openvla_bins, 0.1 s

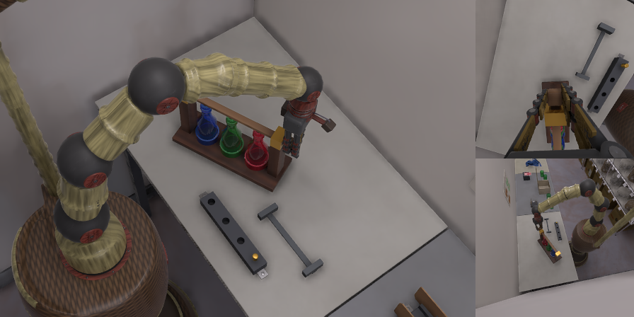R 154 -38 1795, -1 48 87, -51 75 -42, 30. Base. Camera 1756, 1 -49 -87

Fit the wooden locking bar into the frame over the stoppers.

126 127 129 128 128 128 42 128 128 128
